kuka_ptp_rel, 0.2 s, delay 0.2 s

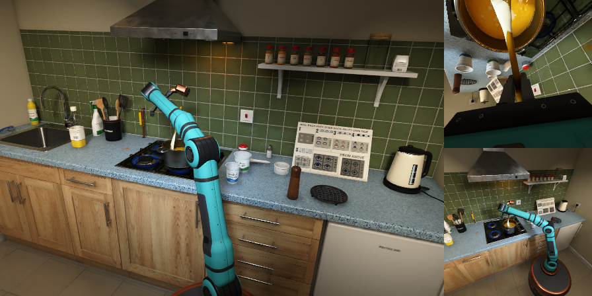R joints -72 13 66 -44 103 88, 419 602 290, 61 -29 -73, 45 90 2, 13. Base. Camera -687 -525 720, 75 56 -36, 60 -80 3

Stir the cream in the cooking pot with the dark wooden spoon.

PTP_REL {A1 1.07, A2 -1.67, A3 3.23, A4 -4.08, A5 -0.31, A6 -2.67}
GRIP(0.2)
